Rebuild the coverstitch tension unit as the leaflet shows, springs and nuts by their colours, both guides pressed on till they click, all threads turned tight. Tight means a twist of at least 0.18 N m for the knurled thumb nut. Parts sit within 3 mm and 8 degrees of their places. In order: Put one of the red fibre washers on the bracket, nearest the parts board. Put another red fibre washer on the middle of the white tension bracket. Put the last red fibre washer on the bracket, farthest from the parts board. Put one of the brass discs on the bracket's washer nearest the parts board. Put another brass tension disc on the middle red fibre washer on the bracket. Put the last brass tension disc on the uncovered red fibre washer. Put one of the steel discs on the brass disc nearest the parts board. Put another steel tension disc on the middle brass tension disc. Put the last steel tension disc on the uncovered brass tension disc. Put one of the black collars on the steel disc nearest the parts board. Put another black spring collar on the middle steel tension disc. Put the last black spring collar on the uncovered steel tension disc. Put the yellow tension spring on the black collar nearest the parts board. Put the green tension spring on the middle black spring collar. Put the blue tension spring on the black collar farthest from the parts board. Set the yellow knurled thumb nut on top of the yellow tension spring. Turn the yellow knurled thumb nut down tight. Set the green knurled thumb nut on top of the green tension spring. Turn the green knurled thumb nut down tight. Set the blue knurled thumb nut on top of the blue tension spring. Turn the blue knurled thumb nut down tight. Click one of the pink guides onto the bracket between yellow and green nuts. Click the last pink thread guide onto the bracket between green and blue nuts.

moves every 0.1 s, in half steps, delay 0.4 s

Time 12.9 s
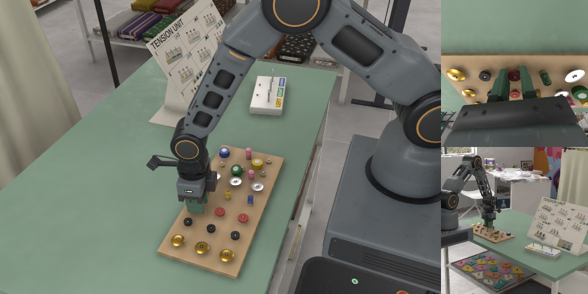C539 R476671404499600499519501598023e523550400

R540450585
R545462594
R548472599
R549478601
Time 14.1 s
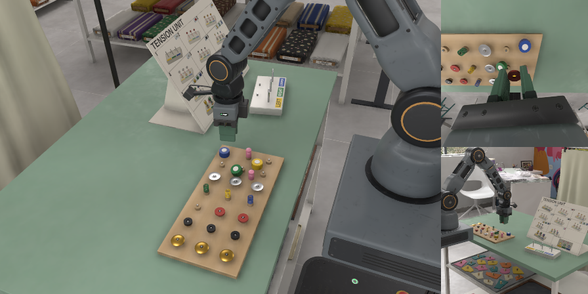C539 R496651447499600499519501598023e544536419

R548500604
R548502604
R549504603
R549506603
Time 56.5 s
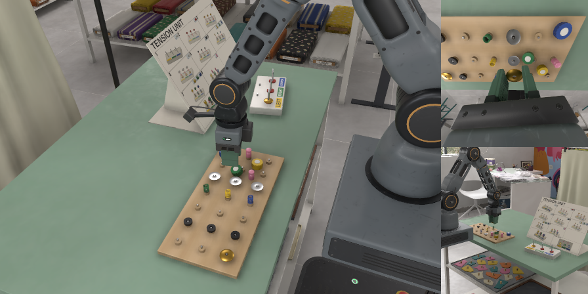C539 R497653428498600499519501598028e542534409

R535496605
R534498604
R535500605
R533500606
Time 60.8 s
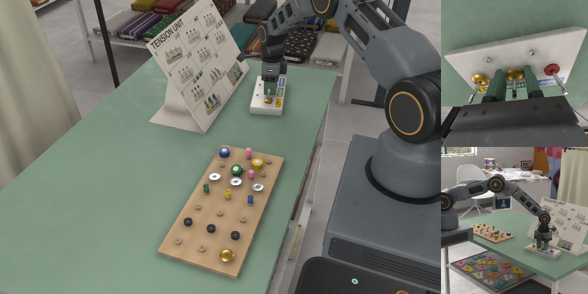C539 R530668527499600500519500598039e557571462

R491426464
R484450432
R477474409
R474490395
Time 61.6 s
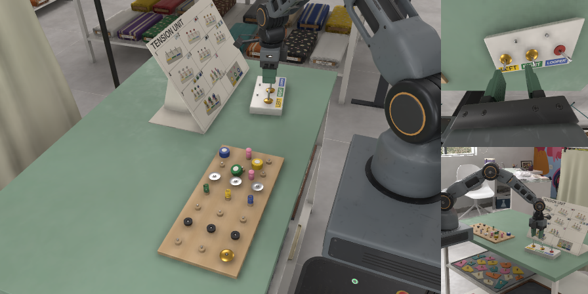C539 R527651514499600500519500598038e557553451

R474498395
R474500395
R475500396
R475500396
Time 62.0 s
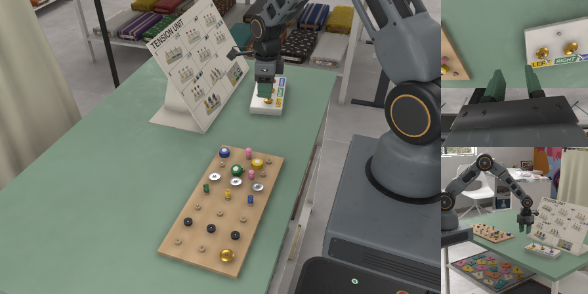C539 R522650492499600500519500598038e555542440

R474502395
R474502395
R474502395
R475504396
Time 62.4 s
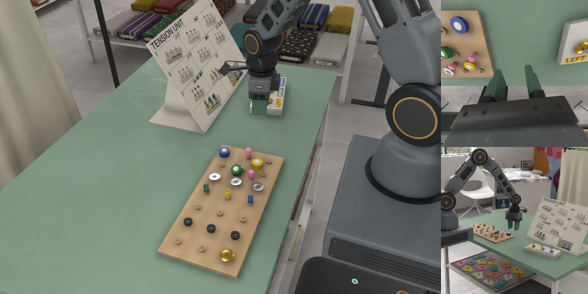C539 R516650470499600500519500598038e553536429

R475506396
R474506395
R474506395
R472506395499500503500
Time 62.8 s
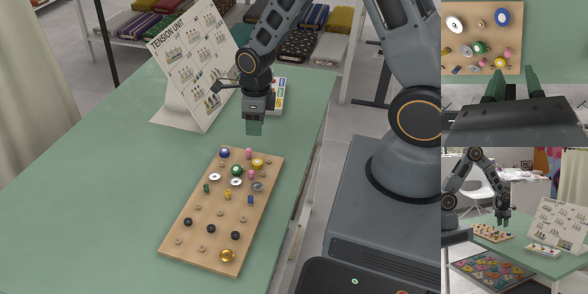C539 R511650448499600500519500598038e551532418

R473508397
R472508395
R474510395
R472512395
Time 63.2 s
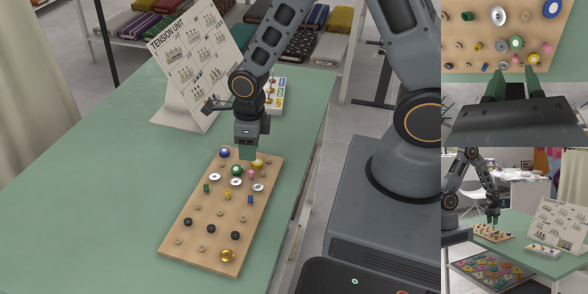C539 R506652426500600500519500598038e548530408

R473516397
R470518396
R471522398
R474528403
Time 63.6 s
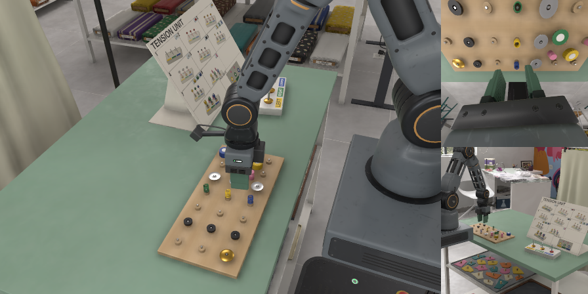C539 R501653404499600500519500598038e545531398

R477534415
R485538443
R490536471
R496522491
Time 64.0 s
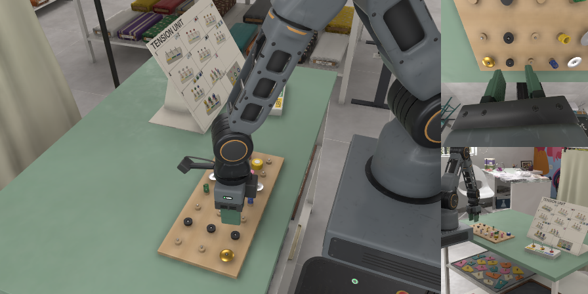C539 R496657382499600500519500598038e539534388

hold
hold
hold
R498510501
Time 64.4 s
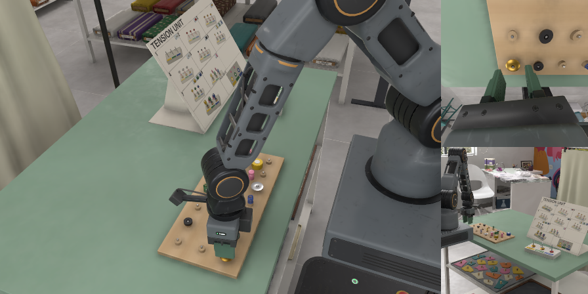C539 R493664370499600500519501598038e533540380

R498518501
R500522500
R500520500
R500518500
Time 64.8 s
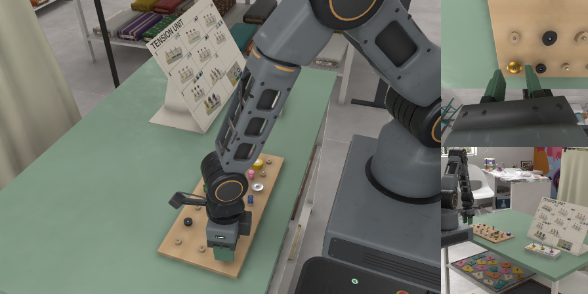C539 R492665369499600499519501598038e533541380

R500514500
hold
R500502500
R500500500500500500485
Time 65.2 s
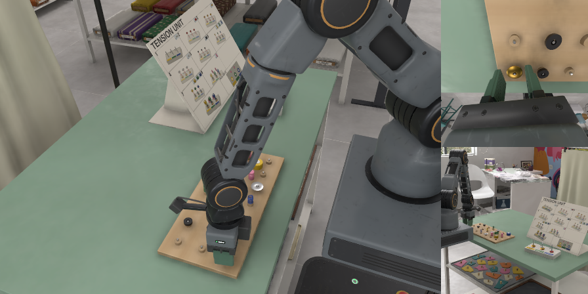C539 R492669369499600499519501598038e530543379

hold
hold
hold
hold
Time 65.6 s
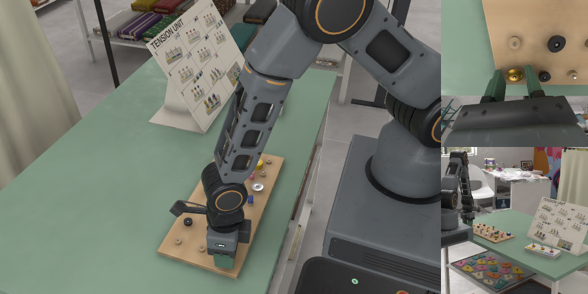C539 R492671369499600499519501598038e529545379

hold
R500496500500500500494
R501478506
R504456516
R513448547
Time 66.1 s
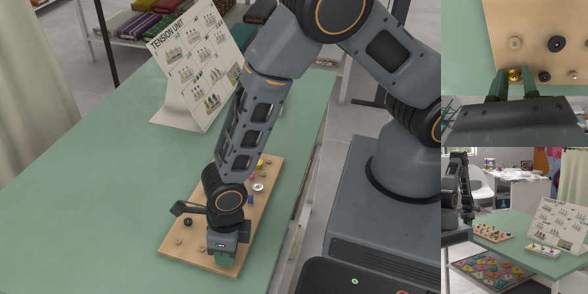C539 R492671369499600499519501598029e529545379

R519452578
R525462599
R526472605
R527480607
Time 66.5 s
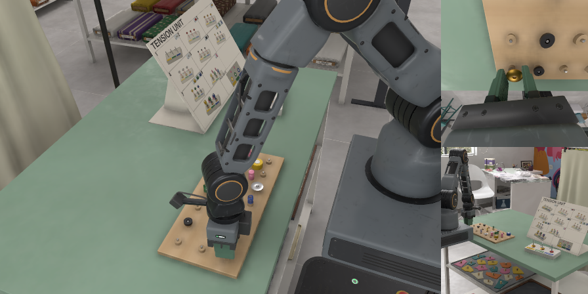C539 R493665372498600499519501598028e532541381

R525482608
R525484608
R526486610502500499500
R526490610
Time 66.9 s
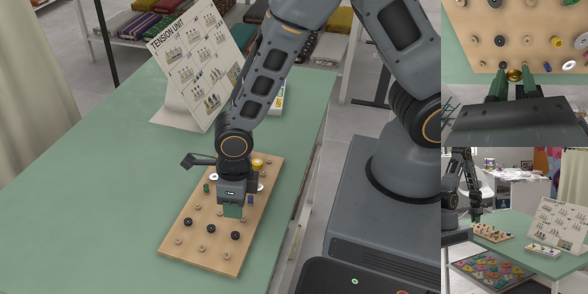C539 R498658392498600499519502598028e539534392

R526490610
R526492610
R526492610
R526494610
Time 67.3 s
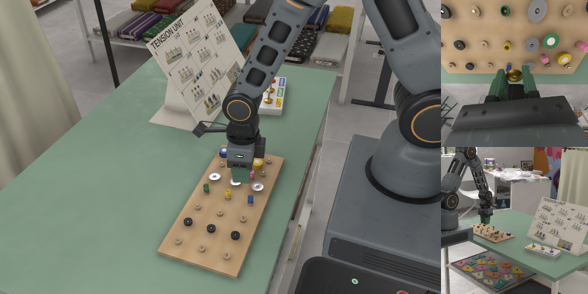C539 R503654415498600499519501598028e544531403

R524494611
R524496611
R526498610
R526498610
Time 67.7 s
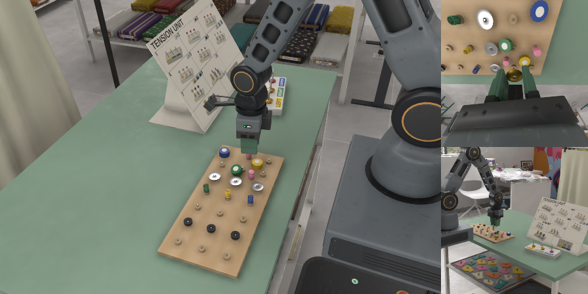C539 R508653438498600499519501598028e548531413

R525498613
R525498613
R524498611
R524500611
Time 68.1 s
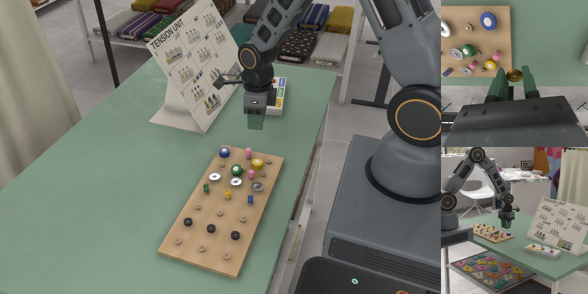C539 R514652460498600499519501598028e551534424

R525502613
R527502612
R527502612
R526502610
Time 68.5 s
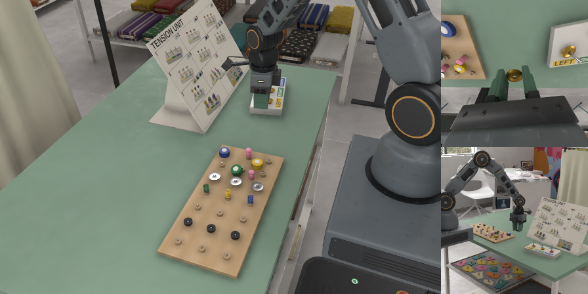C539 R519651483498600499519501598028e554539435

R524504611
R524506611
R526508610
R526510605
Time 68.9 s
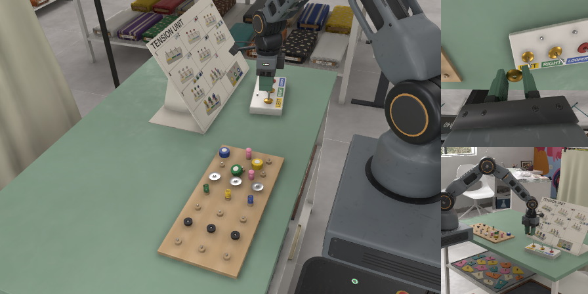C539 R524651506499600499519501598028e556548446

R522512597
R515518571
R508520543
R503514519
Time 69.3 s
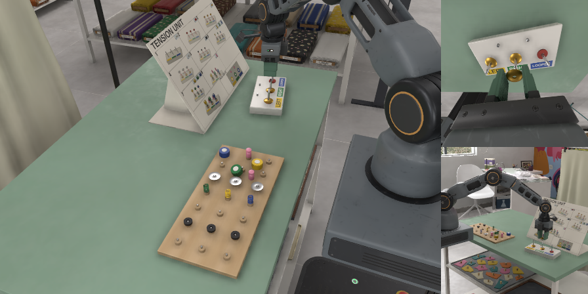C539 R530652529499600499519501598028e558562458

hold
hold
hold
R500502500
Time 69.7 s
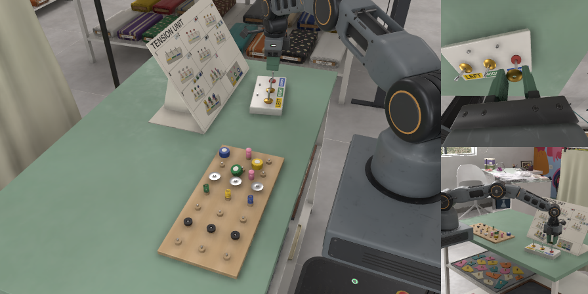C539 R533656542499600500519500598028e560580465

R500506500
R500508500
R498510501
R498510501
R500508500
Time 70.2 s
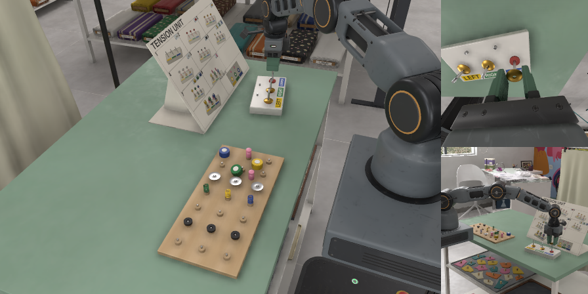C539 R533656542499600500519500598028e560581466

R500504500502500499500
hold
hold
hold
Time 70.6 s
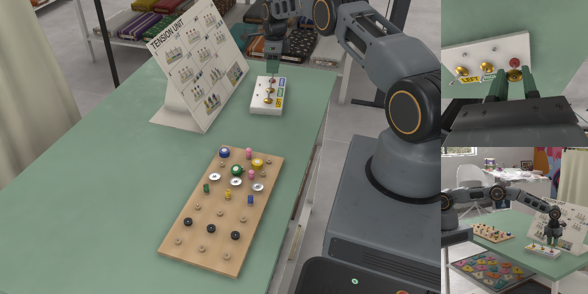C539 R533658542499600500519500598028e560583466

R500512500
R500526500
R500538500
R500540500
R500532500
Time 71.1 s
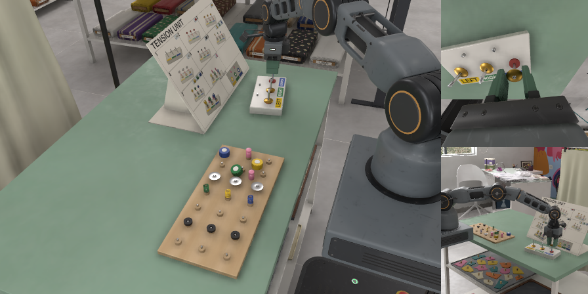C539 R533659542499600501519500598028e560583466

R500522500500500500510
R500510500
hold
hold
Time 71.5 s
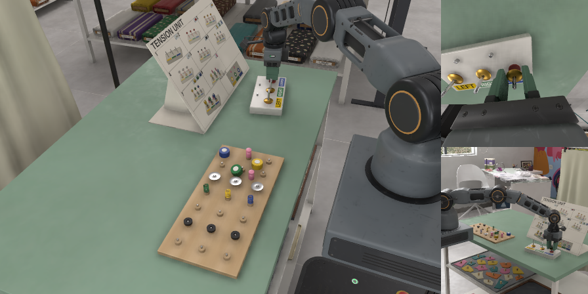C539 R533664542499600501519500598028e559587467

hold
hold
R500496500
R500470500
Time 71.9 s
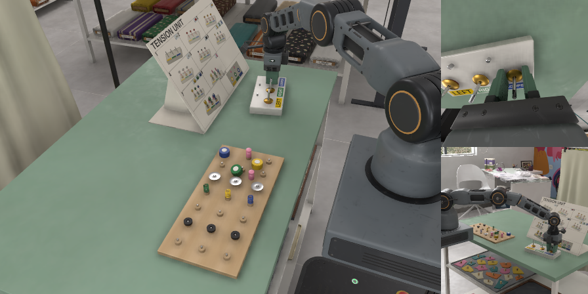C539 R533668542499600501519500598028e559589467

R499440498
R496418491
R490416476
R478438446
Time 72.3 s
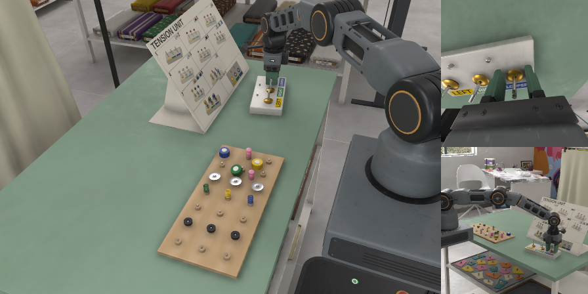C539 R533668542499600501519500598038e559589467

R466468419
R460488402
R459492400
R459494400498500501500
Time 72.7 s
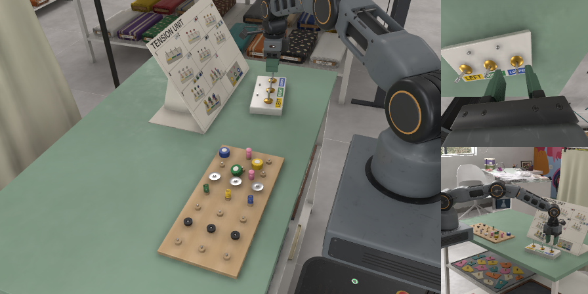C539 R532656541499600501519499598038e560576464

R458496403
R458498403
R460500402
R459502400
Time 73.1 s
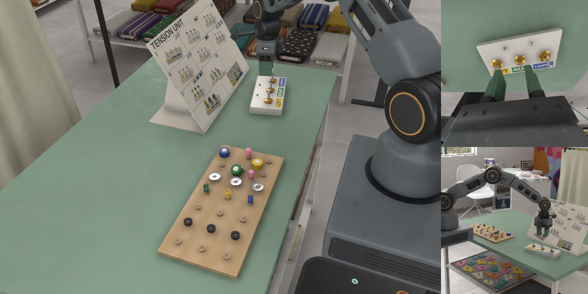C539 R524649522499600501519499598038e556558454

R460502402
R458502403
R458504403
R460506402
